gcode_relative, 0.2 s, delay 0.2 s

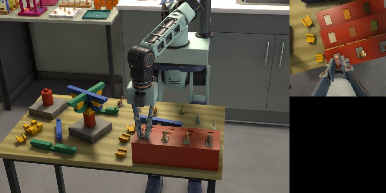R 683 -26 120, 0 0 -100, 1 100 0, 18. Base. Camera 1847 224 927, -85 -18 -49, -19 98 -3

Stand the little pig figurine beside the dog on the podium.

G91 G1 X-0.2 Y0.1 Z-0.9 A-0.4 B-0.2 C0.0 S36.2
